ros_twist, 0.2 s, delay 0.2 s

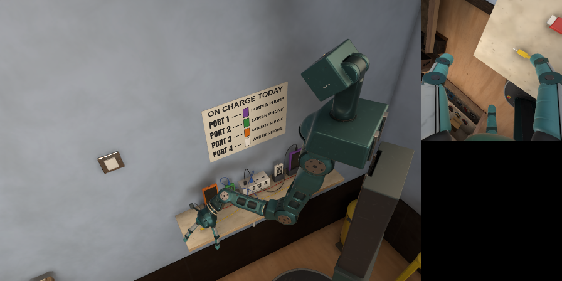R 488 197 55, 14 31 -94, -50 -79 -34, 148, tips 0 -84 153, 73 42 153, -73 42 153. Base. Camera -116 713 1285, 51 -57 -65, -81 -58 -12

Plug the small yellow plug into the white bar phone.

twist: {linear: {x: 0.031, y: -0.044, z: -0.018}, angular: {x: 0.05, y: -0.04, z: 0.00}}
gripper: {position: 0.125}
thumb: {thumb_x: 0.000, thumb_y: 0.030, thumb_z: -0.004}
index: {index_x: -0.028, index_y: -0.016, index_z: -0.003}
middle: {middle_x: 0.026, middle_y: -0.014, middle_z: -0.003}
cmd_vel: {linear: {x: 0.000, y: 0.000}, angular: {z: 0.00}}
